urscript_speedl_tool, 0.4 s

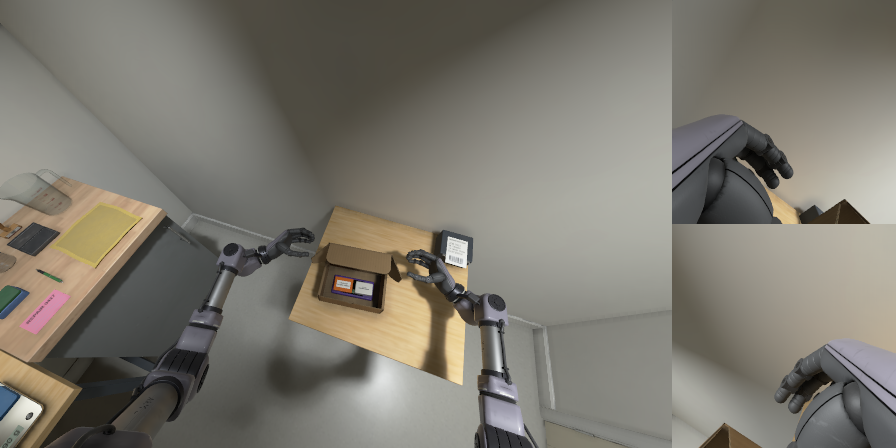R 243 689 249, -98 -1 18, 18 0 98, 50, tips 15 14 124, 23 79 126, 5 79 125, -14 80 121, -35 80 110. L -95 690 319, 98 0 -22, -22 0 -98, 51, tips 15 -14 125, 23 -79 125, 5 -80 125, -14 -80 122, -35 -80 110. Base. Head 12 60. Camera 875, 0 87 50, 100 0 0

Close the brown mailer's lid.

speedl(in_tool([-0.001, 0.024, 0.012, 0.00, 0.00, 0.00]), a=5) # right
rq_move(113) # right
set_thumb([0.000, 0.000, 0.000]) # right
set_index([0.000, 0.000, 0.000]) # right
set_middle([0.000, 0.000, 0.000]) # right
set_ring([0.000, 0.000, 0.000]) # right
set_little([0.000, 0.000, 0.000]) # right
speedl(in_tool([0.001, -0.022, 0.012, 0.00, 0.00, 0.00]), a=5) # left
rq_move(111) # left
set_thumb([-0.001, 0.004, 0.001]) # left
set_index([0.000, 0.000, 0.000]) # left
set_middle([0.000, 0.000, 0.000]) # left
set_ring([0.000, 0.000, 0.000]) # left
set_little([0.000, 0.000, 0.000]) # left
set_base([0.000, 0.000, 0.000])
set_head([0.00, 0.00])
